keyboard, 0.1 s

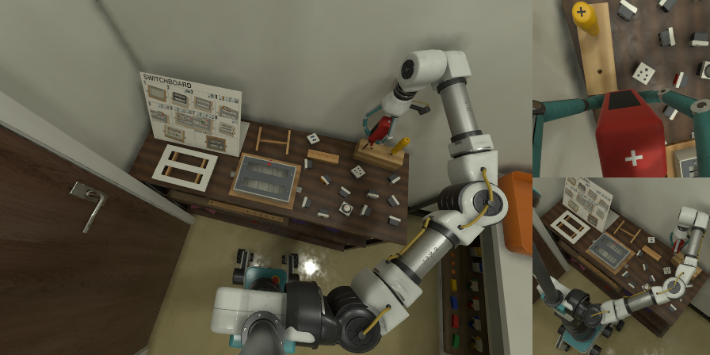R 400 739 456, 1 100 -6, -83 -2 -56, 38, tips 0 -27 197, 28 12 199, -13 13 196. Base. Camera 953, -1 93 36, 100 1 0

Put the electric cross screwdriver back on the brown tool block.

> d10 f3 w4 e2 x15
